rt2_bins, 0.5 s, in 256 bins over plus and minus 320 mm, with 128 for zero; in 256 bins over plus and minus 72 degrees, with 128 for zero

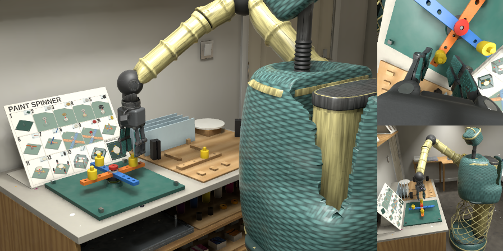R 612 194 124, 1 0 -100, 92 39 1, 46. Base. Camera -879 1062 731, 77 -57 -29, -60 -80 -1

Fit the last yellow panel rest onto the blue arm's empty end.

0 128 89 132 128 129 143 150 128 128 128
